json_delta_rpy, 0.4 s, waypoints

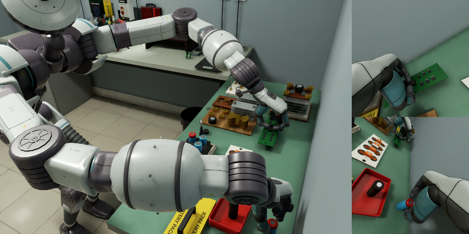R 1039 -198 66, 20 -8 -98, 36 93 0, 23, tips 21 28 153, 23 88 155, 8 54 93. L 955 260 30, 6 1 -100, -100 -5 -6, 3, tips 25 -41 133, 28 -72 135, 9 -56 79. Base. Camera 1040 -680 674, -40 74 -54, 89 45 -5

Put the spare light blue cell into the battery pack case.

{"right": {"position": {"x": 0.0, "y": 0.2, "z": 0.8}, "rotation": {"roll": 0.0, "pitch": -0.1, "yaw": 0.0}, "grip": 0.07, "thumb": {"thumb_x": 0.1, "thumb_y": 10.5, "thumb_z": 0.0}, "index": {"index_x": 1.1, "index_y": -10.0, "index_z": 0.1}, "middle": {"middle_x": -0.1, "middle_y": -0.1, "middle_z": 0.0}}, "left": {"position": {"x": -0.5, "y": -0.1, "z": 0.6}, "rotation": {"roll": 0.0, "pitch": 0.2, "yaw": -0.4}, "grip": 0.00, "thumb": {"thumb_x": 1.0, "thumb_y": -6.2, "thumb_z": -2.1}, "index": {"index_x": 1.1, "index_y": 7.6, "index_z": -4.0}, "middle": {"middle_x": 0.0, "middle_y": 0.8, "middle_z": 0.6}}, "base": {"forward": 0.0, "left": -0.4, "turn_left": 0.1}}
